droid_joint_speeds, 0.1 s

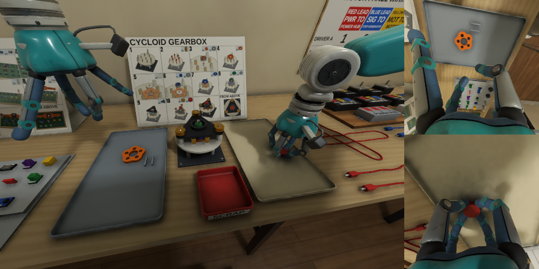R joints 58 63 -81 111 70 -68 40, 388 -284 17, 0 0 -100, 91 41 0, 21, tips 0 -17 123, 17 0 122, 0 18 123, -19 0 122. L joints 77 48 -73 107 -94 87 -54, 426 156 161, 0 0 -100, -61 -79 0, 22, tips 0 18 123, 92 0 112, 0 -18 123, -91 0 113. Torso joints 462. Base. Head -10 38. Camera 162 -15 287, 77 -14 -62, -18 -98 0

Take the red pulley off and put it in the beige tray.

[-0.03, -0.03, -0.01, -0.04, -0.03, 0.03, -0.01, 0.95, -0.010, -0.002, 0.009, 0.000, 0.000, 0.000, -0.010, -0.001, 0.009, 0.000, 0.000, 0.000, 0.00, -0.01, 0.00, -0.01, 0.00, 0.00, 0.00, 0.83, 0.000, 0.000, 0.000, 0.000, 0.000, 0.000, 0.000, 0.000, 0.000, 0.000, 0.000, 0.000, -0.001, 0.000, 0.000, 0.00, 0.00, 0.00]
